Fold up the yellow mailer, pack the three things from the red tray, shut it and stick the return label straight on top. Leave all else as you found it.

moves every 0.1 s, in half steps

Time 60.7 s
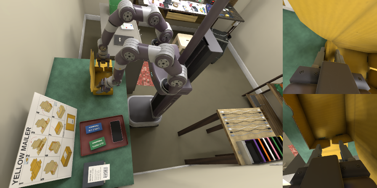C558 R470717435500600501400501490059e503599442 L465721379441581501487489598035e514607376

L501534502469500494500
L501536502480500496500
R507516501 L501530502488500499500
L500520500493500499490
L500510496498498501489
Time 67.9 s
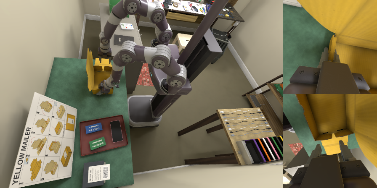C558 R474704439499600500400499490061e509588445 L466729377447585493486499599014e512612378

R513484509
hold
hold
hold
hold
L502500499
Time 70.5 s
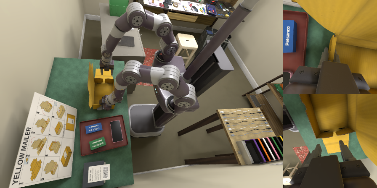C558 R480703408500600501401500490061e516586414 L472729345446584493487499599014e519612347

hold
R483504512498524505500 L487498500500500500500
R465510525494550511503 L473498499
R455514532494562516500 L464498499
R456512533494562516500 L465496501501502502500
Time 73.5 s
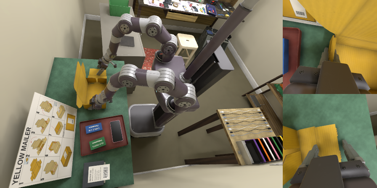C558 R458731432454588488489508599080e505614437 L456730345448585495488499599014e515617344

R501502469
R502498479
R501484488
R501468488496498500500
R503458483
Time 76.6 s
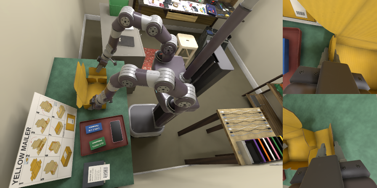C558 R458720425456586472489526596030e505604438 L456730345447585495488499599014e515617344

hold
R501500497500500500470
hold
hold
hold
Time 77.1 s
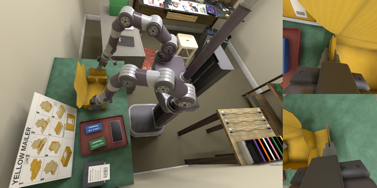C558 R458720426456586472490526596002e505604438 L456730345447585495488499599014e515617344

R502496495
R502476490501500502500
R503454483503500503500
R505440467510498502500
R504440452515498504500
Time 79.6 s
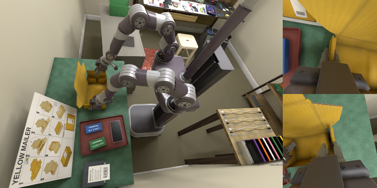C558 R461700406453588496489498599026e519587413 L456730345447585495489499599014e515617344

R499486527488502499500
R498488534491502500503
R497492541489502501500
R495498542484500499500
R494500540481500498500
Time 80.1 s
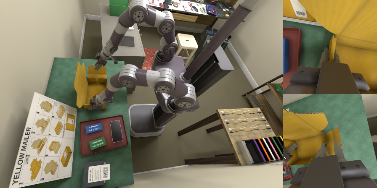C558 R460698415453588488491508599029e518585423 L456730345447585495489499599014e515617344

R492500545480500500505
R486504561472500502500
R480512577464502503505
R479520584461502502500
R479524580460502503510
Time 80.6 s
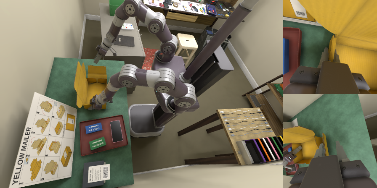C558 R454701434452579463492538592049e511590444 L456730345447585495489499599014e515617344

R484538560453502504500
R488556536446502503511
R491570515444504502500
R496570495445504501500
R503552453458504499500
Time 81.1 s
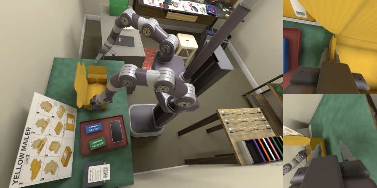C558 R452714440450556434494574567060e508620464 L456730345447585495489499599014e515617344

R508530413471502500500
R506514389
R504506388496500502500
R501488405
R500476423503500501500
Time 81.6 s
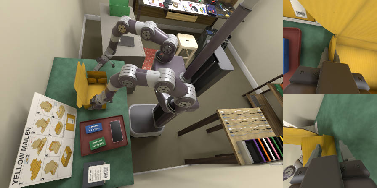C558 R453717414449547428494582557060e503625451 L456730345447585495489499599014e515617344

R498474433509500500500
R496480438516500501497
R495490450528500503500
R493496461537500503489
R495498474539500504500
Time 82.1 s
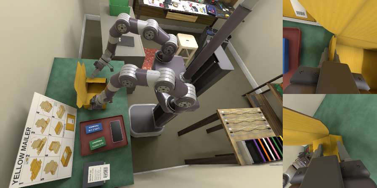C558 R452714402448559438493570571048e501614436 L456730345447585495488499599014e515617344

R497502484541500503493
R498508490542500505500
R498514495542500505496
R498520496541500503500
R501524497541502503500
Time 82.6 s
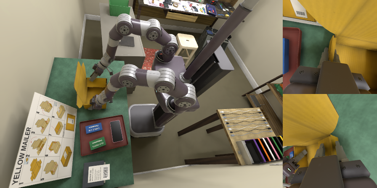C558 R451717400445576465491536593037e503607423 L456730345447585495488499599014e515617344

R503524497541502503500
R503528497543500502500
R500530496543500502500
R502532495539500504497
R503532497530500504500
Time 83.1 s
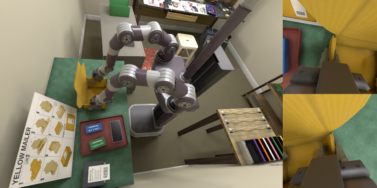C558 R451724399443582494490501599035e505610409 L456730345447585495488499599014e515617344

R503530501521502502500
R503528501511502499500
R501520502504500500490
R500510504
R499510507500502500490
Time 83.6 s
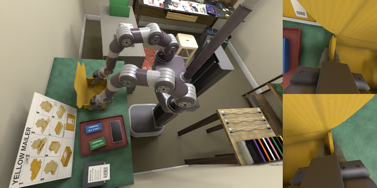C558 R451727400442582497489496599028e505614407 L457730345447585495488499599014e515618344

R499508512496502500490
R499508512496502500490
R501508511499504498490
R500510509502504499490
R501510506504502500500
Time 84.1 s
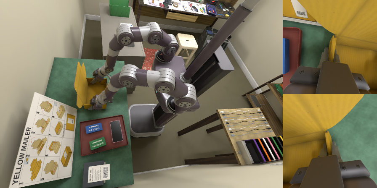C558 R451727401443582492490502599016e504613410 L457730345447585495488499599014e515617344

R500510504
hold
hold
R500510504504502500510
R500510504504502500504
R498506505
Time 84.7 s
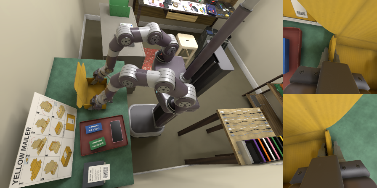C558 R451728401443582494490500599023e504614409 L457730345447585495488499599014e515617344

R498498505
R498500505
R499506507
R497510508500500500490
R498512510500502500490
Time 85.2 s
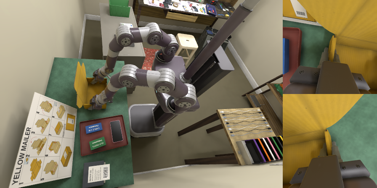C558 R451728402443582494490501599015e504615410 L457730345447585495488499599014e515617344

R499512507503502501493
hold
hold
R498512505500500500504
hold
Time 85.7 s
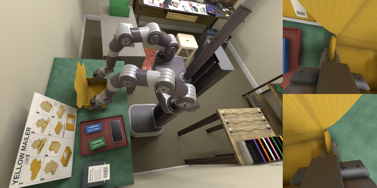C558 R451728402443582494490500599013e504615410 L457730345447585495488499599014e515617344

R500512504500502500500
hold
R500516504
R500520504
R500524504
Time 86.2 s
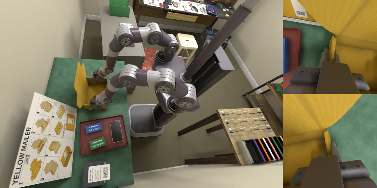C558 R451728402443582494490500599013e504615410 L456730345447585495488499599014e515618344

R500528504
R499532503
R500534504
R500534504
hold
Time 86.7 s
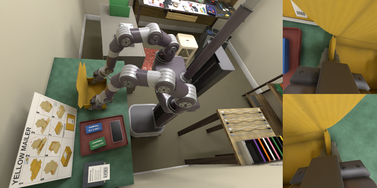C558 R451729402442582494490500600014e504616410 L456730345447585495488499599014e515618344

hold
hold
hold
hold
R499516503500500500513 L496502506497502508512
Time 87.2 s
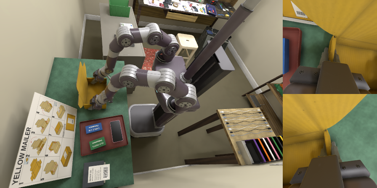C558 R451729402443582494490500599013e504616410 L456730345447585495488499599014e515618344

R499498498500500500519 L492488510496504511518
R499462498 L491456509
R500426500 L500426504501502506500
R519404502499502503500 L522402501511508504500
R537406509 L543406498520510500505
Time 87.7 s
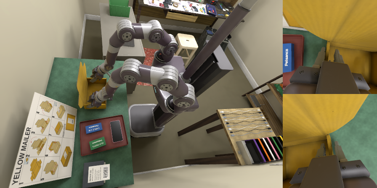C558 R452717402443582494490500600032e507604410 L456717347443582498493497600032e518605344

R546422528499500507500 L554436484524492491500
R546442552499500512503 L558470469524470485506
R542466573499500516500 L556498459522454481500
R539478585499500518500 L557512452523446478506
R541484589498500519500e497502574 L558520449525444478500e503496483
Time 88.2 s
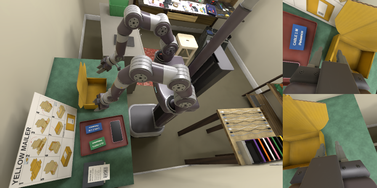C558 R463704416435576494490500599035e513591420 L470709339453588502465479591049e524594336

R545486589498500519505 L562522448522442477506
R544486587498502521500 L560520448520440477500
R540486583498502519500 L561520450518440476506
R527490554500500513500 L559518451516440477500
L559520451514440478507
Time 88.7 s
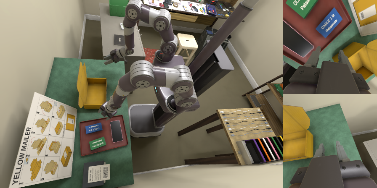C558 R473700436424565492490500600040e515594441 L486714326472596498419477555061e525593328

L560520448512438479500
L558520449512440479506
R502498499 L559520451511440480500
L560520453509440481506
L557518456507444481500
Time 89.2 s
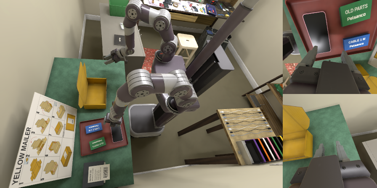C558 R473700436424564493490500600040e515594441 L500719314491600499400491501080e523594318

L555518462506448484500
L542514472503464488500
L522506486499482494500
Le479500492
Le480498496
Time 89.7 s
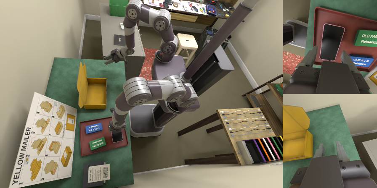C558 R473700436424564493490500600040e515594441 L508722307500600500404500473080e521596312

L501498502500500500500
hold
L502500499
L502500499500502500506
L500520496
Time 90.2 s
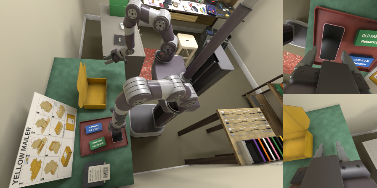C558 R473700436424564493490500600040e515594441 L508722308500600500404500473086e521596312

L500550491
L502558490
L501536493
L501514497499502503500
hold
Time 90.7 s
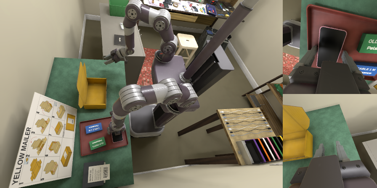C558 R473700436424564493490500600040e515594441 L508732306500600500403500474086e518605309

hold
hold
L500498500500500500497
hold
L501498502500500500497
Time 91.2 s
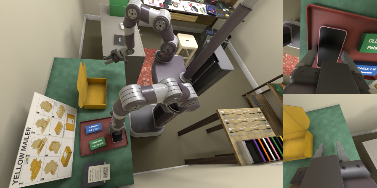C558 R473700436424564493490500600040e515594441 L508732306500600500403500475083e518605310

L503498501
L502500499500500500497
L502500499
L502498499500500500497
hold
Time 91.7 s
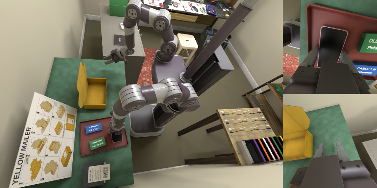C558 R473700436424564493490500600040e515594441 L508732306500600500403500475074e518605310

L503498501500500500497
hold
L503500501500500500497
hold
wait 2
L481468507
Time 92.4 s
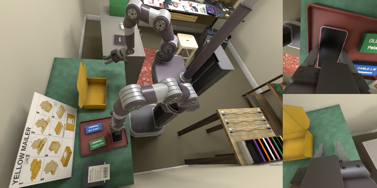C558 R473700436424564493490500600040e515594441 L508732306500600500403500475072e518605310

L457440516500502500500
L434434524500504500500
L421442530
L415448530501504502500
L416452532501506502500
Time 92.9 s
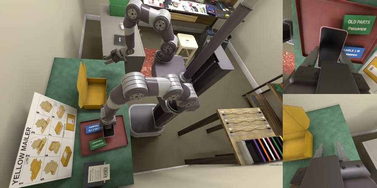C558 R473700436424564493490500600040e515594441 L491718312500600500403500477072e518596318

L419456544
L427462557500504500500
L445474576500506500500
L459484589501506502500
L472492598501506502500
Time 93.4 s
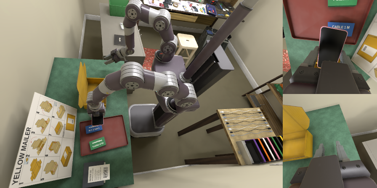C558 R473700436424564493490500600040e515594441 L475710326501600500402501481072e516597331

L480496600
L482500601501504502500
L484502600501506502500
L483500602
L483500602503504501500
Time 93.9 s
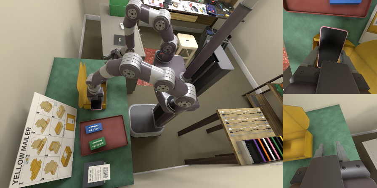C558 R473700436424564493490500600040e515594441 L468710355500600499401500486072e515601347

L484500600503504501500
L485500593503504501500
L491498561
L497498523500502500500
L501498502
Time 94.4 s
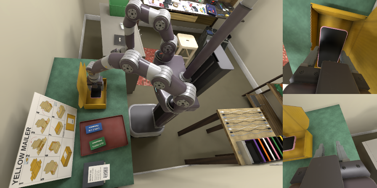C558 R473700437424564493490500600040e515594441 L465710375500600500401500489072e516608358

hold
hold
hold
hold
hold
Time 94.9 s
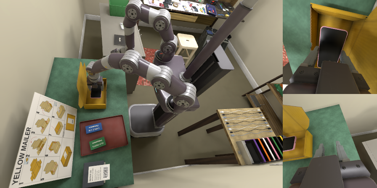C558 R473700436424564493490500600040e515594441 L465711375500600500401500489072e516608358

L503496497
hold
L503496497
hold
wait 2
L501534497
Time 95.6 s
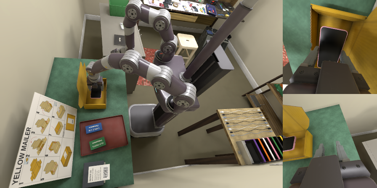C558 R473700436424564493490500600040e515594441 L464711374500600500401500489072e516608357

L499570498501502502500
L497590497501504502500
L495584498
L497560499
L500532500
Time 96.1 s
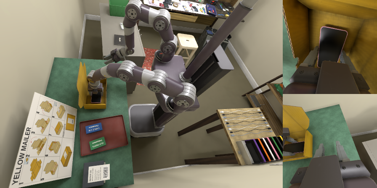C558 R473700436424564493490500600040e515594441 L463731374500600500400500491072e513626358

L502512499
L504504498500500500510
hold
hold
hold
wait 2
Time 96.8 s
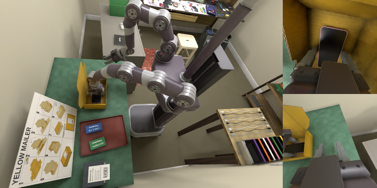C558 R473700436424564493490500600040e515594441 L464732374500600500400500491082e513628358

L506456499
L512412497
L516390491
L519398478502506499497
L521428449500528500500
